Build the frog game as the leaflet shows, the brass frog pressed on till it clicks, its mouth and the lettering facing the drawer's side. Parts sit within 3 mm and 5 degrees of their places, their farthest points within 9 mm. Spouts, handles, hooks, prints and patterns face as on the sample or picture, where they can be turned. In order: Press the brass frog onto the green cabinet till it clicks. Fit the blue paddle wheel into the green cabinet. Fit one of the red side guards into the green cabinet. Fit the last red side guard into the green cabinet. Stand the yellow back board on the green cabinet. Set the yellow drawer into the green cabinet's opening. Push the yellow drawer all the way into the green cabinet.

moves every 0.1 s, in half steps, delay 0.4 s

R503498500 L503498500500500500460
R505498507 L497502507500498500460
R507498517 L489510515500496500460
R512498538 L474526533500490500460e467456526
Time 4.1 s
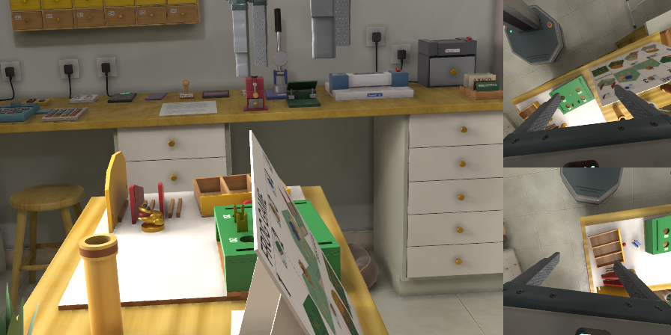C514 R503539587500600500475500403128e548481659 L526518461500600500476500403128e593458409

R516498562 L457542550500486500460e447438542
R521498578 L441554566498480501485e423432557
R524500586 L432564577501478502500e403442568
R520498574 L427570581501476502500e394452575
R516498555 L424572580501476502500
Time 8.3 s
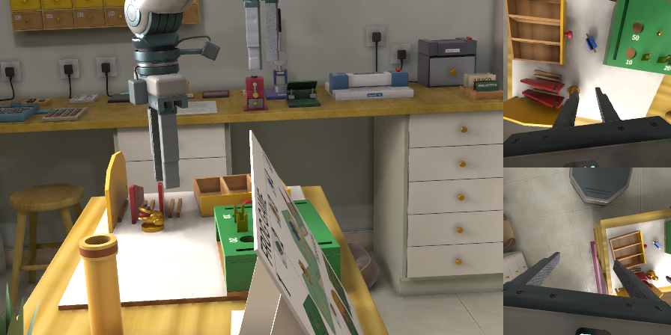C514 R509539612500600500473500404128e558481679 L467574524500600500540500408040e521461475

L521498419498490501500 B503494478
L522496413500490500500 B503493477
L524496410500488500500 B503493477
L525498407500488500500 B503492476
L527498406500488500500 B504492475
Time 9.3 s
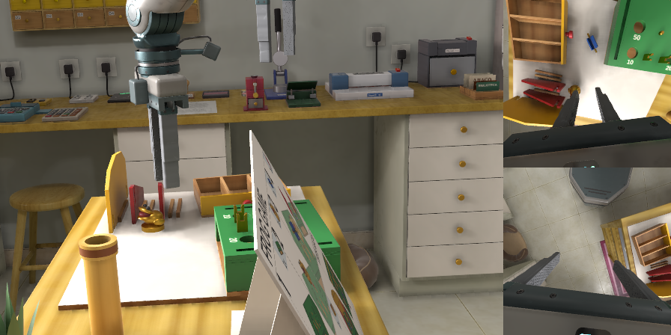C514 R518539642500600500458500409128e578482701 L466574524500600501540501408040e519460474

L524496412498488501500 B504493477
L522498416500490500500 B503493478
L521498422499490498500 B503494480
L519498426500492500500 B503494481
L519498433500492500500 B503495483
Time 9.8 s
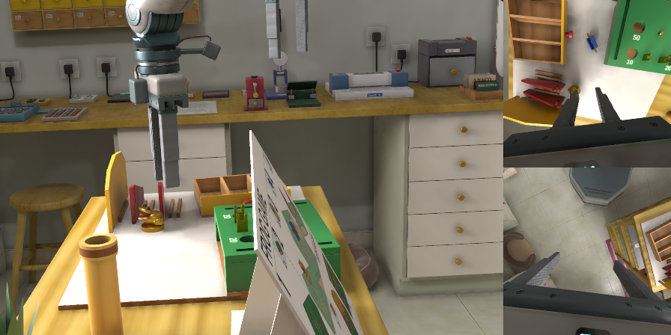C514 R525539657500600500450500413128e590482711 L466574524499600501540501408040e520462473

L516498442500492500500 B502495485
L515498448497494500500 B501496487
L512496458497494500500 B501497489
L510496466 B501498492
L509498474500496500500 B501498494
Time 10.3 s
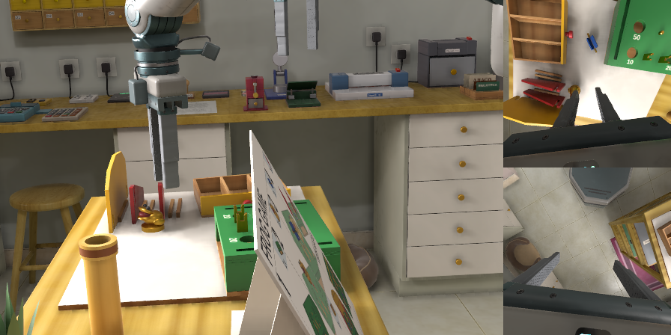C514 R531539668500600500445500417128e599482718 L466574524500600501540501408040e523468470

L506498484
hold
hold
L503498498
hold
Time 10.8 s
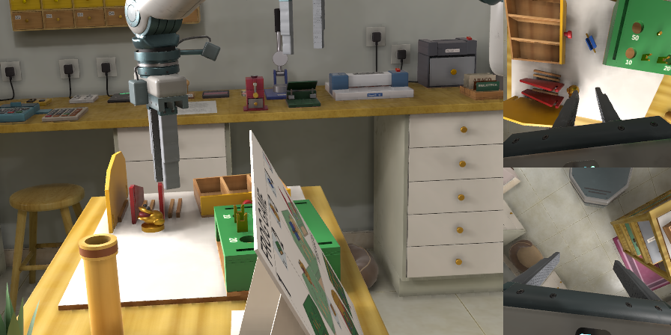C514 R533539673500600500442500418128e603482721 L467574523500600501540501409040e524472469

hold
L503496500
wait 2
L496504508500498500500
L485514518500494500500
L468528535500490500500
L457540547500486500500
L458538549500488500500
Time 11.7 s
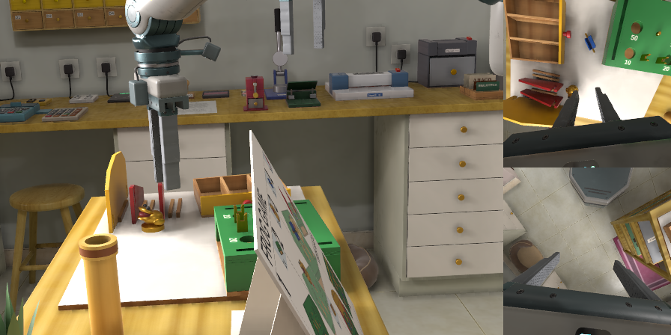C514 R533539673500600500442500418128e603482720 L467574522500600500541500409040e524472469

L469530539500490500500
L483514521
hold
L501498502
hold
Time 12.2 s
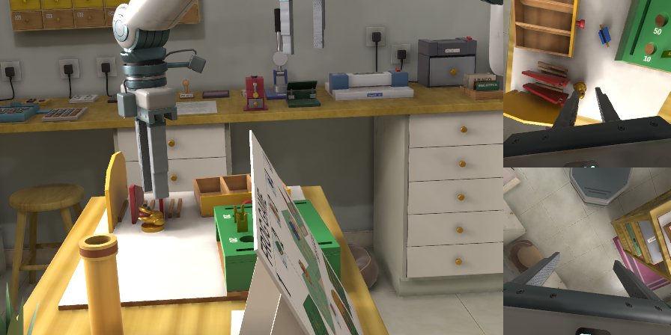C514 R533539673500600500442500418128e603482720 L459581530501600500547499412040e514468484

hold
hold
hold
hold
L504494499
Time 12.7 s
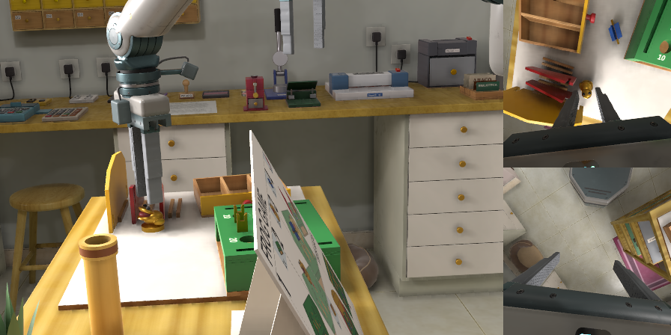C514 R533539673500600500442500418128e603482720 L458583532501600500549500413040e513469486

hold
hold
hold
L501506502500500503500
L500514503
L501526502498502501500
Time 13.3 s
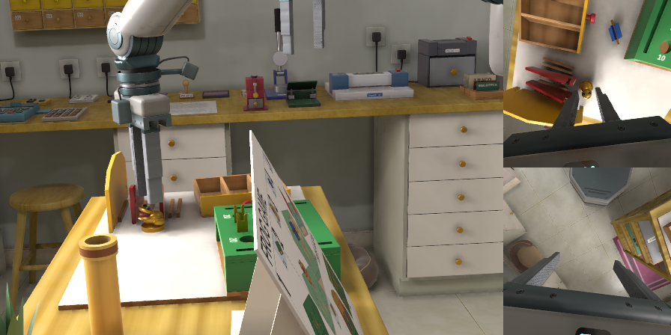C514 R533539673500600500442500418128e603482721 L458583532501600500549500413040e513469485

L501532502
L501530502
L503524500
L502512499
L502504499
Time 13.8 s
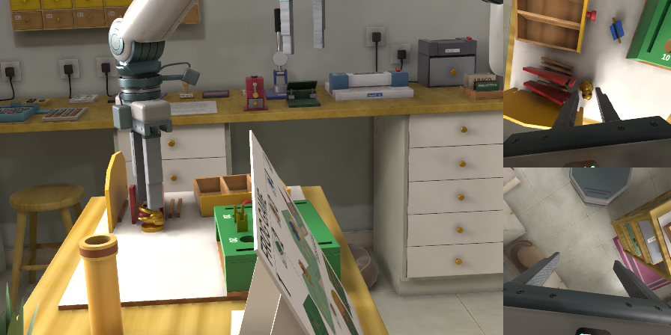C514 R533539673500600500442500418128e603482720 L457586532500600500548500413040e512469486

hold
hold
L503496500501500502460
hold
hold
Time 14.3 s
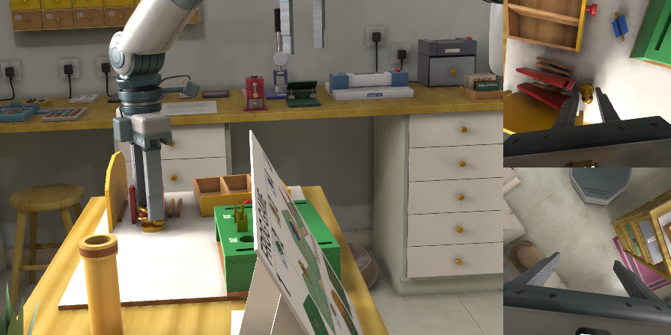C514 R533539673500600500442500418128e603482720 L457590532500600500548500412040e510471488

hold
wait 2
L503484500
L506466501
L513434498500502500500
L530410494500504500500
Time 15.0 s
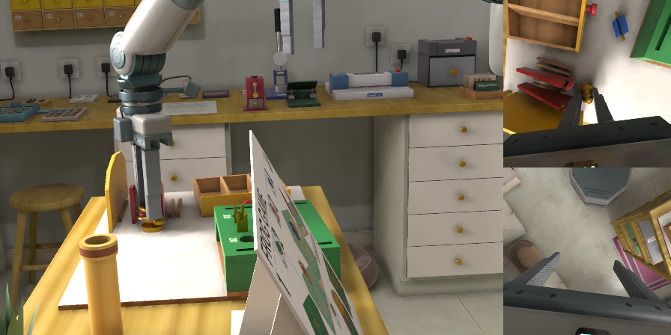C514 R533539673500600500442500418128e603482720 L457590532499600500548500412026e511471488

L556404485500508500500
L577414478499512498500e561504416
L586442474499514498500e561530413
L580468475499514498500
L574486477499512498500
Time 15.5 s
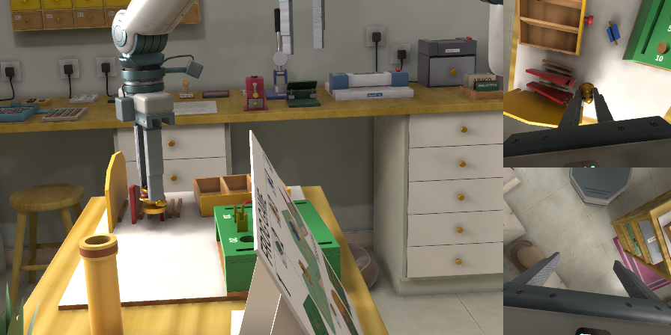C514 R533539673500600500442500418128e603482721 L461577531499600500546501411026e516467480

L568490479499510498500
L559492480499510498500e536544458
L549492480499508498500e528512473
L543494477497508500500e521470488
L540492477498508501500e521442495
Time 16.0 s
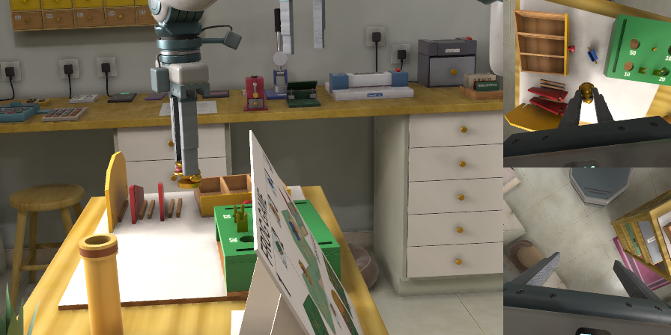C514 R533539673500600500442500418128e603482720 L476570527499600500538501408026e527474465

L543494477500508500500e520432501
L543494475500508500500e522422504
L558492454500512500500
L575490430500516500500
L584488407500520500500
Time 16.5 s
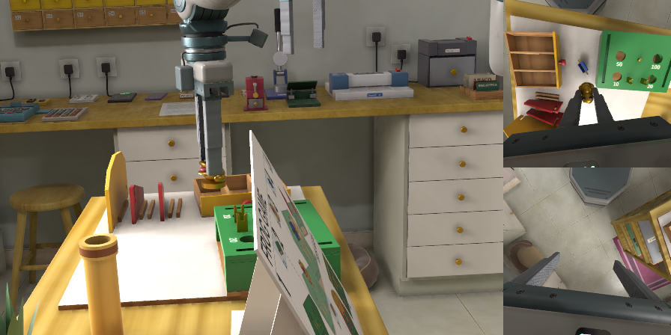C514 R533539673500600500442500418128e603482721 L486569522499600499532500405026e535471459

L583490395499520498500
L573500395499520498500
L564510404499518498500
L547520428499514498500
L531524457
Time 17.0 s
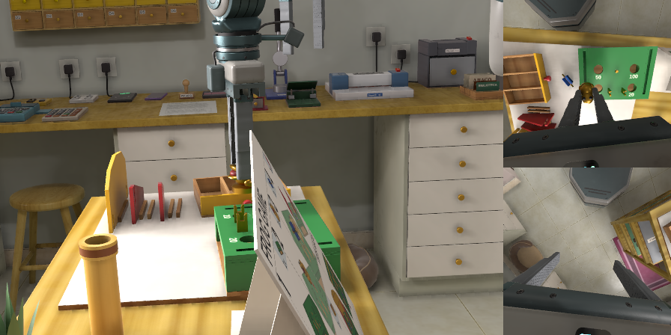C514 R534539673500600500442500418128e603482721 L500568507499600500521500402026e549450458

L515518480
hold
hold
hold
L503502500
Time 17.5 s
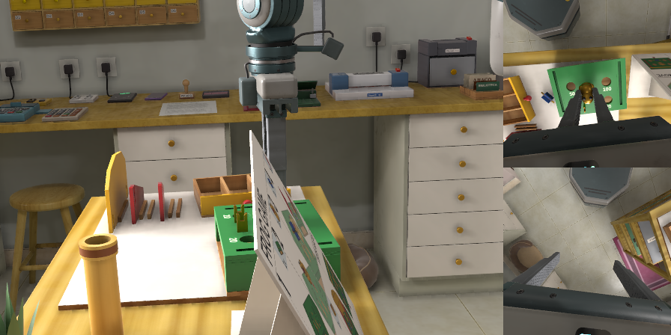C514 R533539673500600500442500418128e603482720 L509572493500600500512500401026e557444456

L502508499
L502516499501500502500
L502518499
L503520500
L503522500
L503528500
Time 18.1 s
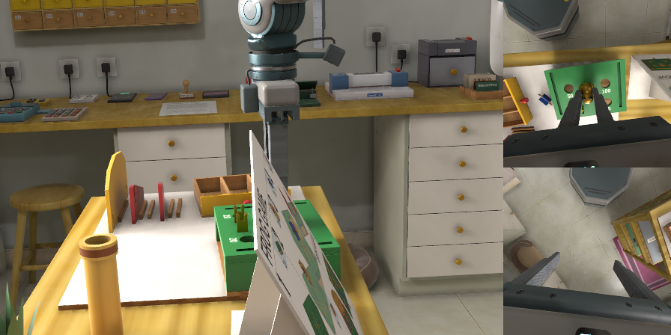C514 R533539673500600500442500418128e603482720 L509574492500600500512500401026e556445456

L503534500
L503536500
hold
hold
hold
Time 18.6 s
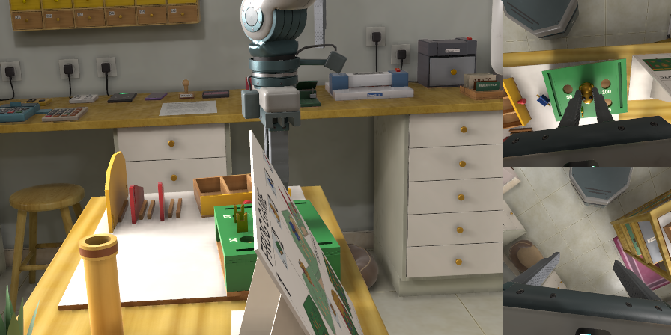C514 R534539673500600500442500418128e603482720 L509576492499600499512500401026e555446456

L503520500500500500500
L503508500
L503500500
L503494500
L503492500
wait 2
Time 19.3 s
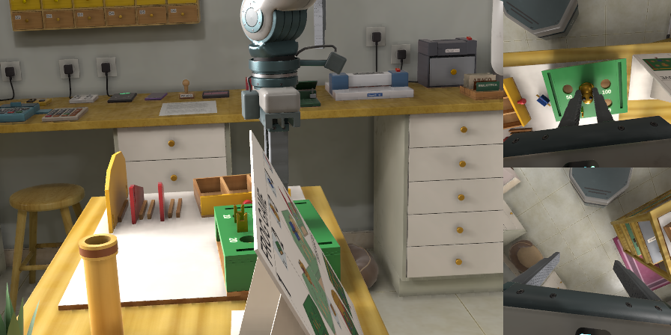C514 R534539673500600500442500418128e603482720 L509576492499600499512500401026e555446456

hold
L511494505
L519494509
L525494512
L528496512
L523496508
